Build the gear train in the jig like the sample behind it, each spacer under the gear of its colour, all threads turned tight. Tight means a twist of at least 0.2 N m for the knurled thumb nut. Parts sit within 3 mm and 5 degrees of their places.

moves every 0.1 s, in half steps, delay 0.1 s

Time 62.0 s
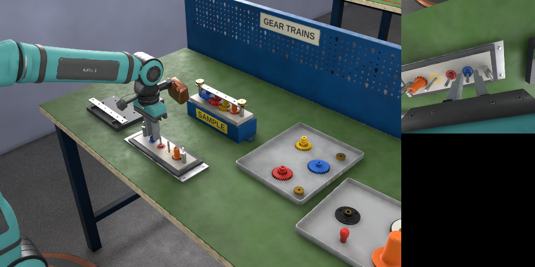C535 R453699541500600500435500576025

R516382497
R540396495502502499500
R572414492505506496500
R603432489506510492500
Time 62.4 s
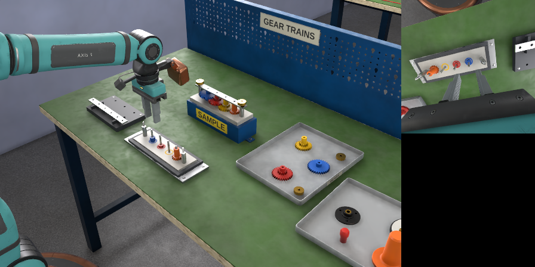C535 R455681541500600500435500576035

R630452488508512491500
R647468486508514488500
R657482486508514488500
R660490486508516485500
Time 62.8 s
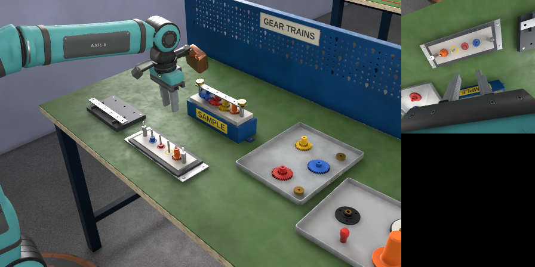C535 R472673539504600503439500579035

R659494485508516485500
R661498483508516485500
R661498483508516485500
R662498485508516485500
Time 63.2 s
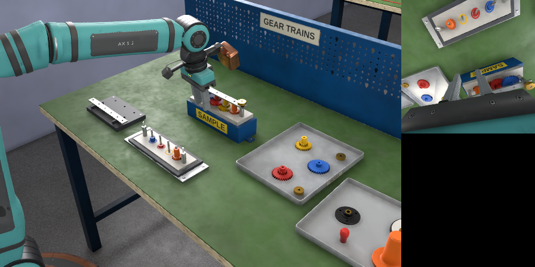C535 R496672538511599507446500584035

R662498485507516484500
R662496485507516484500
R662498485507516484500
R662500485507516484500
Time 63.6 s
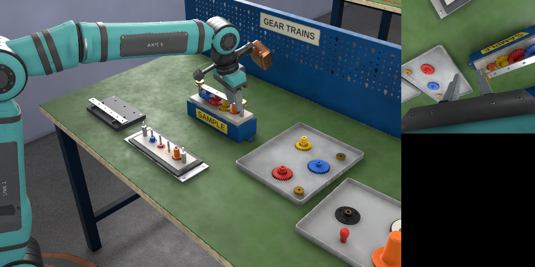C535 R520672535518598510453500588035

R662504485507516484500
R659514485506516482500
R656526484506516482500
R643544487504514483500
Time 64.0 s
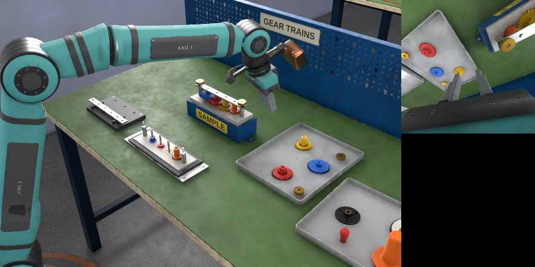C535 R544672533527596512461499592035

R623560488504512486500
R594580492504508489500
R563596494
R536602496
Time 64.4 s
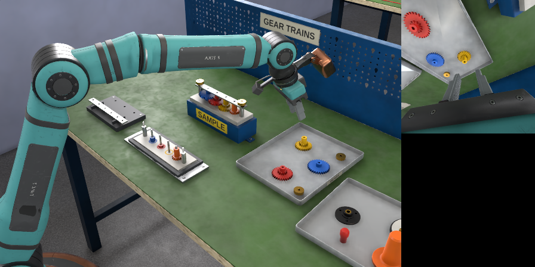C535 R564680531534593512467500594035

R516598497
R504586499
R499564498
R497542500
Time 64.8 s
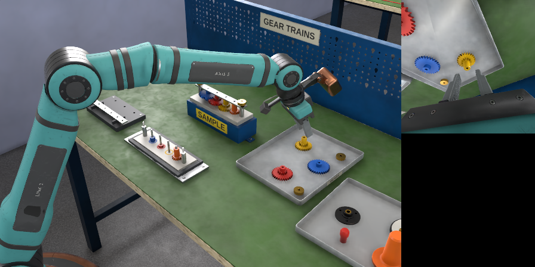C535 R569696531536593512468500595035

R497524500
hold
hold
hold
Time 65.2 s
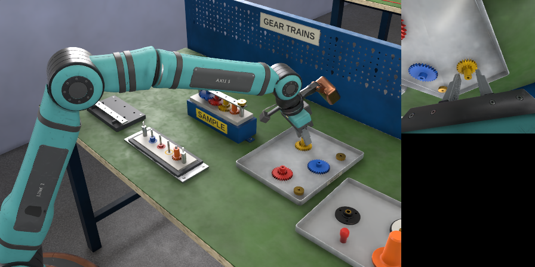C535 R569702531536593512468500595035

hold
R496498498
R493496498500500500465
hold
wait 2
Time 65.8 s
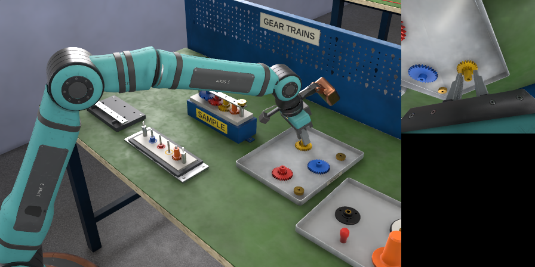C535 R569702531536593512468500595016

hold
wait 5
R499470498
R496442498
R483410498
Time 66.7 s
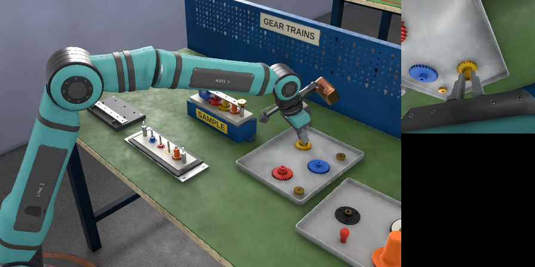C535 R569701531536593512468500595015

R466394497500498500500
R436394496500494500500
R411404493500490500500
R381426492500486500500
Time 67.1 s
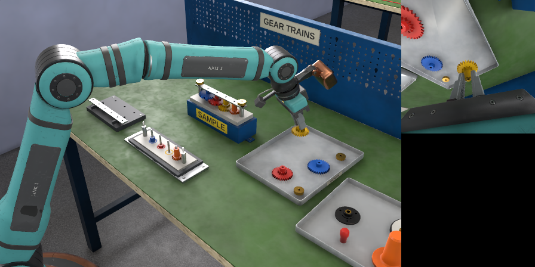C535 R564686531535593513466500594015

R360448492500484500500
R345470492500482500500
R336484491500482500500
R335492489500482500500
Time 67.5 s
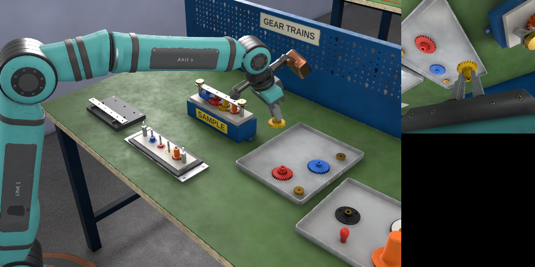C535 R544679530535592516459500591015

R335494489501484502500
R335496489501484502500
R333498491501484502500
R333498491500482500500
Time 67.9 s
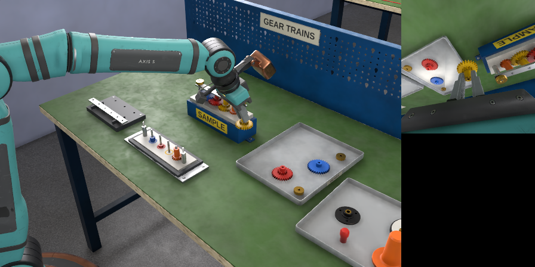C535 R520678528533592519451500587015

R334498488500482500500
R335498489498482501500
R335502489500482503500
R338506490500484503500
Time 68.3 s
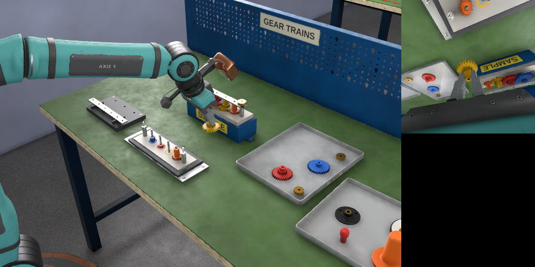C535 R495678527532592522443500582015

R346510490501486502500
R366516489
R391520492500494500500
R428526495
